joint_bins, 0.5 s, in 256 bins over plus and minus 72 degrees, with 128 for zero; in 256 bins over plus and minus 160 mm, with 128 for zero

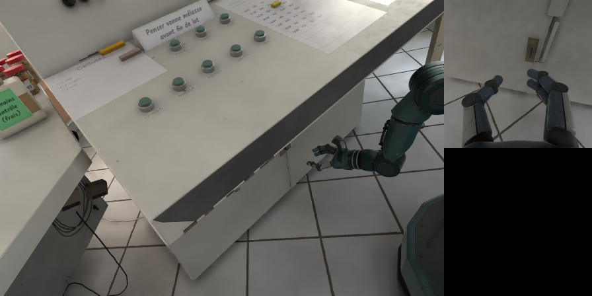R joints 69 -105 67 106 27 -67 81, 559 77 373, 94 17 -30, 20 -97 9, 37, tips 0 -31 122, 10 20 123, -10 20 123. Torso joints 181. Camera 151 626 1025, 69 -37 -62, -62 -74 -25

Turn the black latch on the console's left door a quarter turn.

113 149 139 102 144 143 126 44 128 137 127 128 123 127 128 123 127 128
